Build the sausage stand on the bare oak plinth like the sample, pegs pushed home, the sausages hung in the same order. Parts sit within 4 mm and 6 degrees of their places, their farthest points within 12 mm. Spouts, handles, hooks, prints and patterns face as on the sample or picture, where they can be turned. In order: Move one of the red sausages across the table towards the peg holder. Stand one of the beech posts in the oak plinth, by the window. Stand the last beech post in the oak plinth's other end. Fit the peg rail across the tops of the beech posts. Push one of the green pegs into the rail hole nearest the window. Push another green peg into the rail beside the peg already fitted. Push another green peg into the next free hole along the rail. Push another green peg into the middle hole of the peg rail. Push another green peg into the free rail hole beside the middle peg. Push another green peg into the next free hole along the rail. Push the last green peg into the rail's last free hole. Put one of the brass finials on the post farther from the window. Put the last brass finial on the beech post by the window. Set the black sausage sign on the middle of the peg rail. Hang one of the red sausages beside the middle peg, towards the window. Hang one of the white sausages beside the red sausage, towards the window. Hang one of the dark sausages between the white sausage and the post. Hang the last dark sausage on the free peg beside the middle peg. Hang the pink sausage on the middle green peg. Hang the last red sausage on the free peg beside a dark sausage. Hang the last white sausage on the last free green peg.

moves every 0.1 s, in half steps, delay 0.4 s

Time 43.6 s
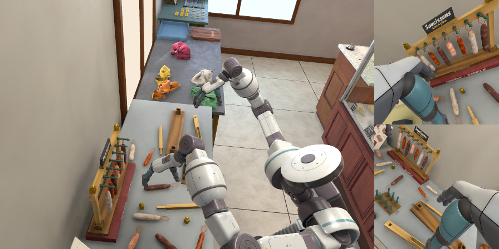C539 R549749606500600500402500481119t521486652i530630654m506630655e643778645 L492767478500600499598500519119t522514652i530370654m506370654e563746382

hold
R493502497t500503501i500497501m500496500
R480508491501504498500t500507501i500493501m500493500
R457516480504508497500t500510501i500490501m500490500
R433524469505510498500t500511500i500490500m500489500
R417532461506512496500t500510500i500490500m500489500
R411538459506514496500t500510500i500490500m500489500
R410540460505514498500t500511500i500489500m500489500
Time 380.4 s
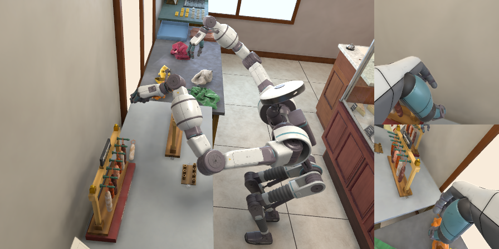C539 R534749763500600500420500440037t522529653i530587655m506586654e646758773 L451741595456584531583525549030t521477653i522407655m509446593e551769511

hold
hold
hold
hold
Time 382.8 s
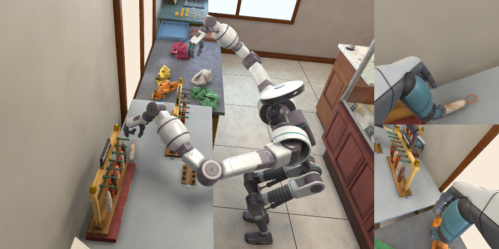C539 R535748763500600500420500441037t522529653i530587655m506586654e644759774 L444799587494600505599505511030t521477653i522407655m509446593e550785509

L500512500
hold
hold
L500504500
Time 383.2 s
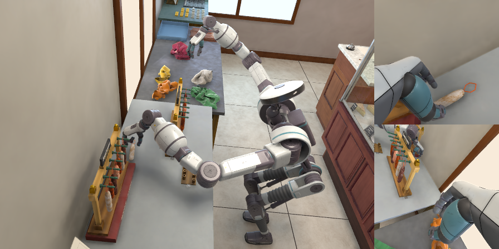C539 R534748763500600500420500441037t522529653i530587655m506586654e644758774 L443813586500600500600500506030t521477653i522407655m509446593e550790511

L500510500
L500522500
L498530499
L498538499
L498538499t500498500i500502500e504514495
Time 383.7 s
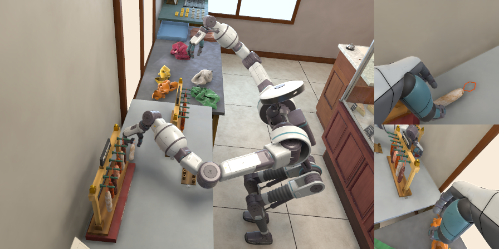C539 R534748763500600500420500441037t522529653i530587655m506586654e644758774 L443814586500600500600500505030t521477653i522407655m509446593e550791511

L499536502t500495500i500505500e504512495
L499528502t500495500e504512497
L500520500t500495500i500505500e504510495
L500510500t500496500i501505500
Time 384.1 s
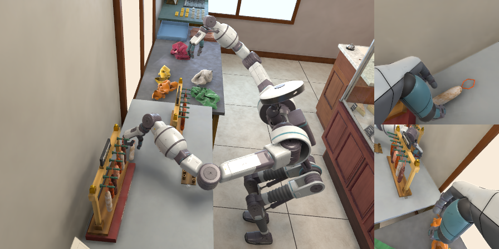C539 R534748763500600500420500441037t522529653i530587655m506586654e644758774 L442819586500600500600500505030t521477653i522407655m509446593e551795510

Lt500496500i501505500
Lt500496500i501505500
Lt500496500i500505500
Lt500496500i500505500
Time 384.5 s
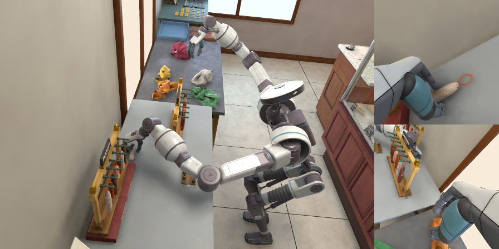C539 R534748763500600500420500441037t522529653i530587655m506586654e644758774 L442826586500600500600500505023t521473653i522412655m509446593e551797510

Lt500496500i500505500
Lt500496500i501505500
Lt500498499i500502499
Lt500494498i501506498m500500498
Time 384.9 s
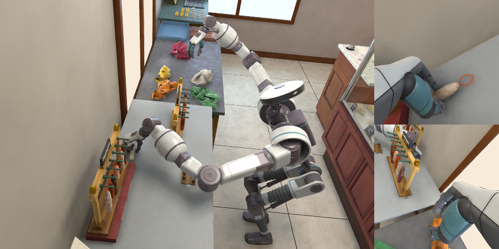C539 R534748763500600500420500441037t522529653i530587655m506586654e644758774 L442827586500600500600500505016t522468653i523417655m509446593e551797510

Lt500490497i501509497m500501496
Lt501490498
Li502509498m500500496
L500492500i501509498m500500496
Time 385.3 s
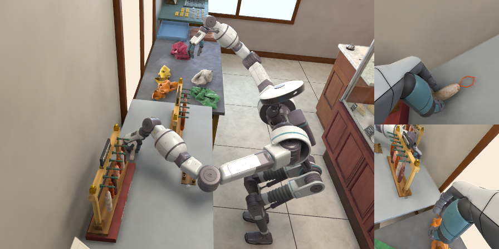C539 R535748763500600500420500441037t522529653i530587655m506586654e644758774 L442827586500600500600500505012t522466654i523421655m509446593e551797510

L500482500t501491498i501510498m500500496
L500462500t501490498m500500496
L500446500502498501500
L505430503505496504500i502510497m500500496
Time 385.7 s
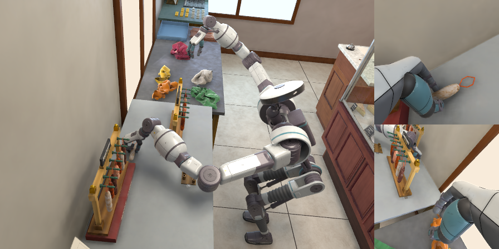C539 R534748763500600500420500441037t522529653i530587655m506586654e644758774 L442827586500600500600500505010t521464653i523422654m509447589e551797510

L510420507507494508500e499470493
L515410511510490511500m500500496e501470489
L517402515514486513500e500470491
L520402518516486514500m500499498e502476490
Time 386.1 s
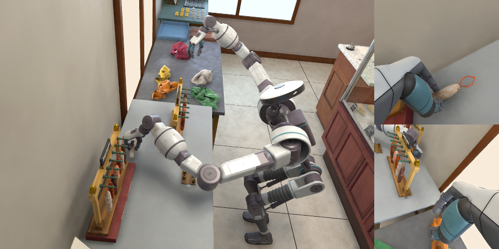C539 R534748763500600500420500441037t522529653i530587655m506586654e644758774 L442820586500600500600500506009t522464653i523422655m509446584e551794510

L520400518515486516500e501474494
L520402518515484516500e499472497
L520402518515484516500e496470503
L520400518515486516500e498472504
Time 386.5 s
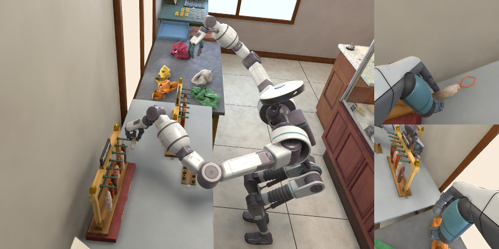C539 R534748763500600500420500441037t522529653i530587655m506586654e644758774 L445802589492599508599507513009t522464653i524422655m509446580e551789508

L520402518515486516500e497470507
L520402518516484514500e494466513
L519404520516486514500e492466516
L518406517515486516500e495468515
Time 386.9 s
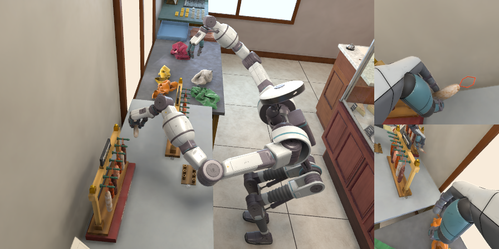C539 R534748763500600500420500441037t522529653i530587655m506586654e644759774 L448783592480597516596515524010t522464653i524423655m509445579e551783507

L517414515513486515500e495470515
L516434514510490511500e496476514
L509460509506494507500
L503480504503498504500t502489497m500499499
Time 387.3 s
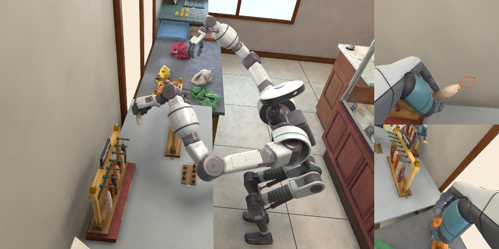C539 R535748763500600500420500441037t522529653i530587655m506586654e644759774 L452760597466591525590523538010t522464653i524423655m509445579e550776510

hold
hold
hold
B499500500
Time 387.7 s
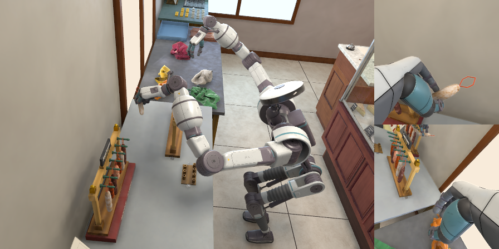C539 R535748763500600500420500441037t522529653i530587655m506586654e644759774 L455745600456585529584527546010t522464653i524423655m509445579e549771512

B494503500
B484507500
B471513499
B460518499
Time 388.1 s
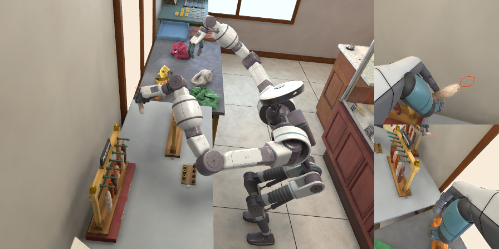C539 R534748763500600500420500441037t522529653i530587655m506586654e644759774 L455745600456585529584527547010t522464653i524422655m509444578e549771512

B451522499
B444524499
B441525499
B440526499
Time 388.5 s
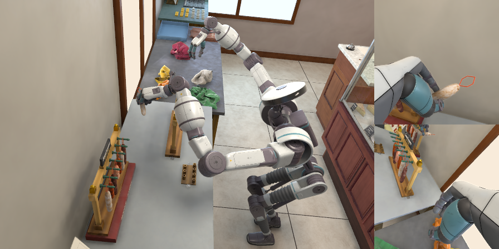C539 R537749762500600500420500441037t522529653i530587655m506586654e650759771 L458746599457585529584527546010t522464653i524422655m509444578e555771509

B442525499
B446524499
B453521500
B463517500
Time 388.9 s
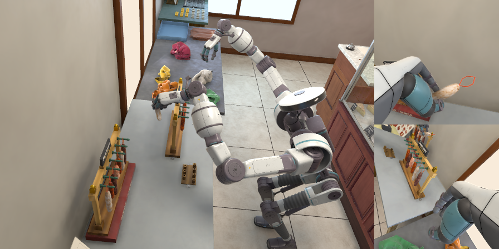C539 R560748751500600500419500441037t522529653i530587655m506586654e673759759 L480745588456585529584527546010t522464653i524422655m509444578e576771499

B473511499
B485506499
hold
hold
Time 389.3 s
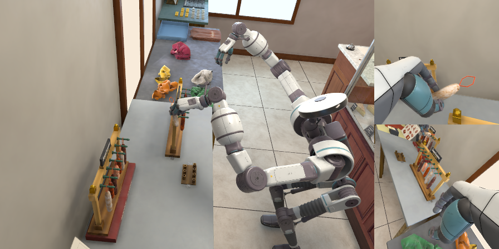C539 R584748739499600500419500441037t522529653i530587655m506586654e695759748 L504744577456585529584528546010t522464653i524422655m509444578e599771487

hold
hold
hold
Lt503490498
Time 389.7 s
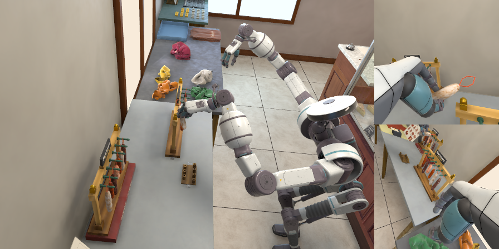C539 R594748734499600500419500441037t522529653i530587655m506586654e703759744 L514744572456585530584528546010t522464653i524422655m509444578e606771483

hold
hold
L503504504496502498500
L511504505490506498500
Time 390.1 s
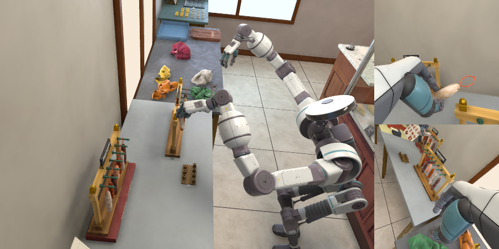C539 R593748735500600500419500441037t522529653i530587655m506586654e703759744 L512745572456585529585527546010t522464653i524422655m509444578e605771484

L521508512482512496500
L525514516474516494500
L530520521470520493500
L532522522470520493500
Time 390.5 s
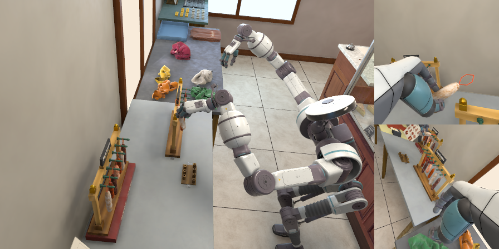C539 R593748735500600500419500441037t522529653i530587655m506586654e703759744 L513745573457586529585528545010t524464653i524422655m509444578e606771484

L532520522468520492500
L532520522468520492500e501474507
L534518522468522492500t500489497e500474509
L535520521468522492500
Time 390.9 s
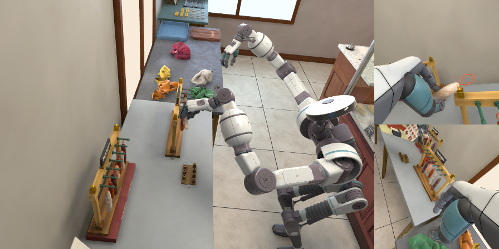C539 R593748735500600500419500441037t522529653i530587655m506586654e703759744 L518748575463591518590531531010t524464653i524422655m509444578e606769484

L532524522469520490500
L529520522469520490500
L529520522468520492500
L528520520468520492500
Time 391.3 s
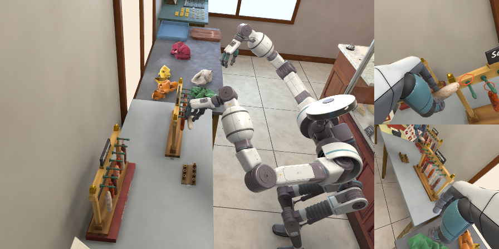C539 R593748735500600500419500441037t522529653i530587655m506586654e703758744 L525753579469595501595531509010t524464653i524422655m509444578e606764486

L526518519468520492500
L526520519469520490500
L526522519469520490500e499480517
L522520519468520492500e499478517
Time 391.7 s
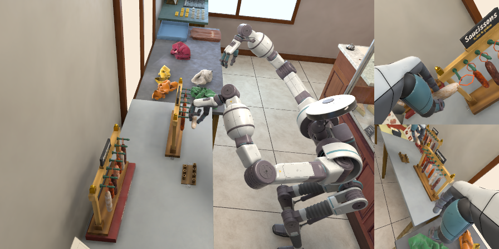C539 R593748735500600500419500441037t522529653i530587655m506586654e703758744 L532758582474595483596525489010t523464653i524422655m509444578e605761489

Re498502499 L522518519468520492500e500482524
L520518518469520490500e495484524
L520516518469518490500e499480526
L519522516469518490500e498488523
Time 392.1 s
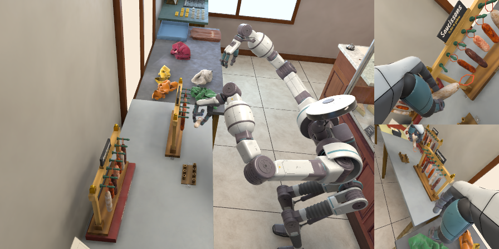C539 R593748735500600500419500441037t522529653i530587655m506586654e703758744 L538762586476590465594514470010t523464653i524422655m509444578e605758493

L517520517469520490500e497484530
L513520515468520489500
L514518513469518490500
L516518514469518490500e504468524
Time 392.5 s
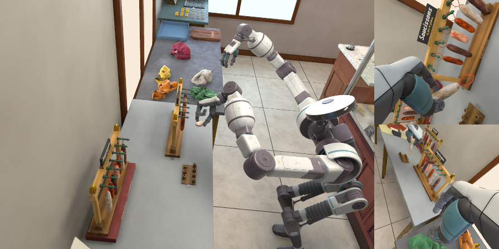C539 R593748735500600500419500441037t522529653i530587655m506586654e703758744 L542766588475582448589499455010t523464653i524422655m509444578e604754498

L511516514469518490500e509454524
L511516514469518490500e507462528
L509518513469518490500
L508518511468520489500
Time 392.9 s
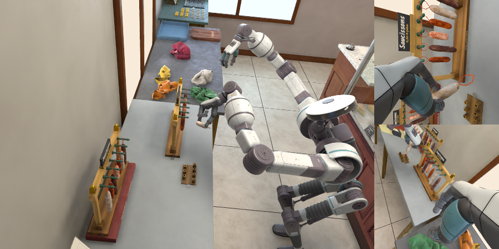C539 R593748735500600500419500441037t522529653i530587655m506586654e703758744 L545770591472570434581481445010t523464653i524422655m509444578e604751504

L507518510468520489500
L505516509469518490500
L504516511469516490500
L502514510469518490500
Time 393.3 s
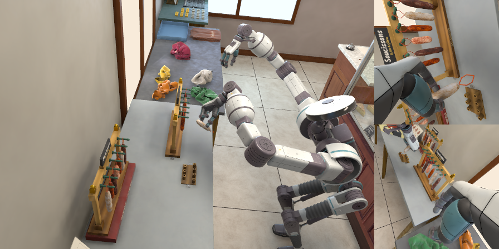C539 R593748735500600500419500441037t522529653i530587655m506586654e703759744 L547773593467557425573465442010t523464653i524422655m509444578e605744509

L501514507468518489500
L501516507468518489500e502490529
L499516506468516489500e503490528
L497514505468516489500t500490498e503490526
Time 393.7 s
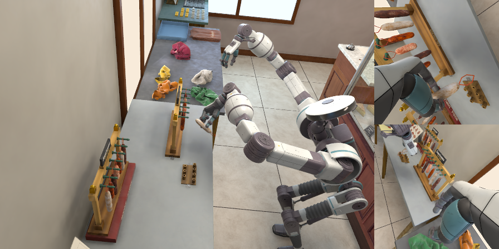C539 R593748735500600500419500441037t522529653i530587655m506586654e703759744 L548776595459539417560444444010t523464653i524422655m509444578e605742516

L496512505468516487500e503492528
L496512505468516487500e504490524
L496512503468516489500
L496512503468516489500
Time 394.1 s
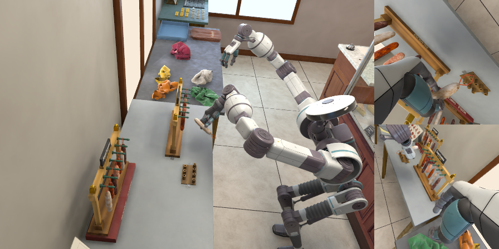C539 R593748735500600500419500441037t522529653i530587655m506586654e703758744 L547779596451522416549427452010t523464653i524422655m509444578e605741522

L496510503468514487500
L496512503468514487500
L496512500468514489500
L496510500468514489500
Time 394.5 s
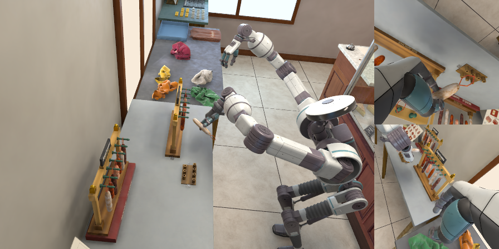C539 R593748735500600500419500441037t522529653i530587655m506586654e703759744 L546780597443509418538414465010t523464653i524422655m509444578e606739527

L497508501467514487500
L497508501467514487500
L496510500468514487500
L496510500468512487500e507488519
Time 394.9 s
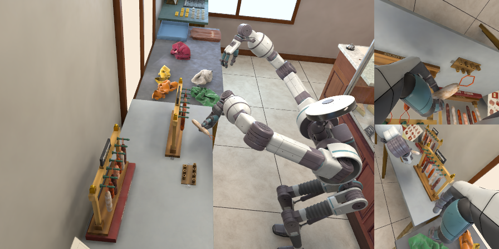C539 R593748735500600500419500441037t522529653i530587655m506586654e703759744 L545782598435495424527405483010t523464653i524422655m509444578e606738531

L496508500467512487500
L497508501467512487500
L498508499467512485500
L496506498467512485500
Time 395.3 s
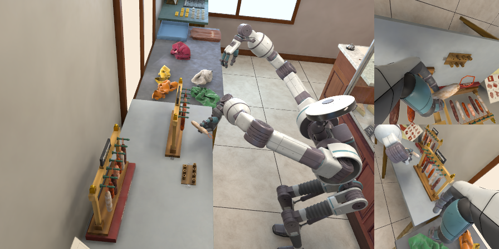C539 R593748735500600500419500441037t522529653i530587655m506586654e703759744 L543784598425483436517402507010t522464653i524422655m509444578e607737535

L496506498467512485500
L496506498467510487500
L496506498467510487500e501500507
L496506498467510487500
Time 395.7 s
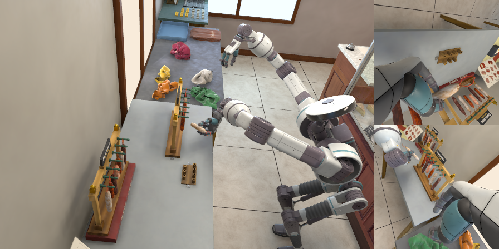C539 R593748735500600500419500441037t522529653i530587655m506586654e703759744 L542786599418476448508405530010t522464653i524422655m509444578e608735539

L496506498467510485500e497508501
L496504498467510485500
L496504498467510487500e497506496
L496502498467508487500
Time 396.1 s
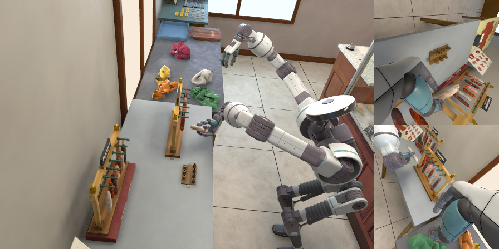C539 R593748735500600500419500441037t522529653i530587655m506586654e703758744 L541787599412474461502415552010t522464653i524422655m509444578e609734541

L497504496467508487500e498504499
L496502498467508487500e500500500
L496504498467508487500e499500493
L496502498466508488500e501496494
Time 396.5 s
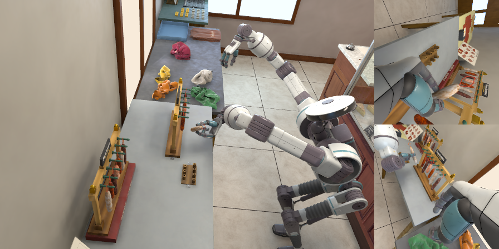C539 R593748735500600500419500441037t522529653i530587655m506586654e703759744 L540788599406476474498430572010t522464653i524422655m509444578e609735541

L497502496465510486500e500498496
L496502498465508486500
L495500497467508487500e504490497
L496500498467508487500e498500486
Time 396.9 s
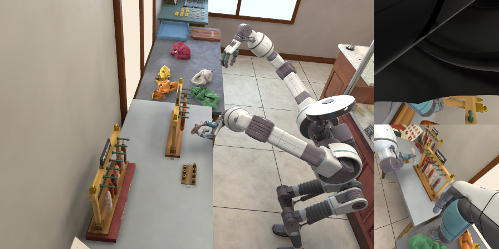C539 R593748735500600500419500441037t522529653i530587655m506586654e703758744 L539789599403480484496448585010t522464653i524422655m509444578e609735541

L495500497467508487500
L493502497470508488500
L496498500481506493500
L500500500
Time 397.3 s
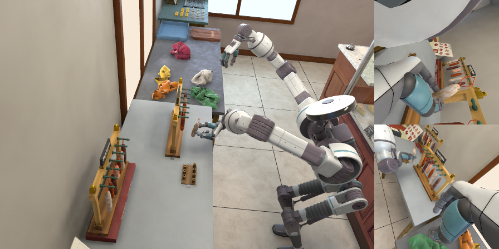C539 R593748735500600500419500441037t522529653i530587655m506586654e703758744 L538789599401489495498474597010t522464653i524422655m509444578e609733540

hold
hold
L485500500495502497500
L472500503488502497500
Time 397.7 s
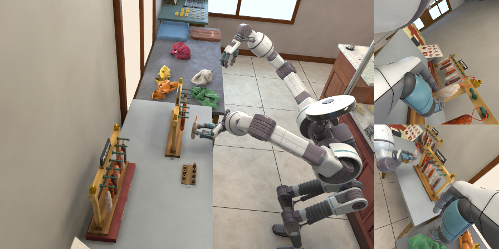C539 R593748735500600500419500441037t522529653i530587655m506586654e703758744 L537790599400497502502495600010t522464653i524422655m509444578e610731539

L471498502
L478500501
L488500501
hold
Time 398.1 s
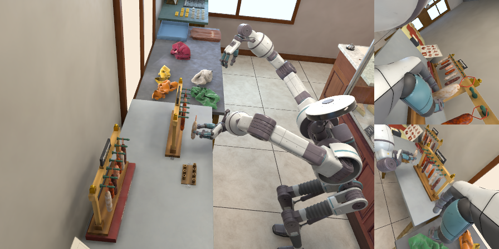C539 R593748735500600500419500441037t522529653i530587655m506586654e703758744 L536790599400498503503497600010t522464653i524422655m509444578e610731539

hold
hold
L500498500504500497500
L497498501506498496500
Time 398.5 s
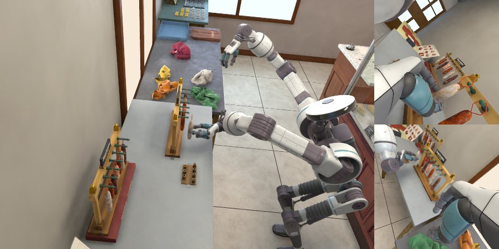C539 R593748735500600500419500441037t522529653i530587655m506586654e703758744 L531790599400499503503500600010t522464653i524422655m509444578e610731540

L490496502509496495500
L483498503509496495500
L471498504506496496500t503490497i501510497
L462500502
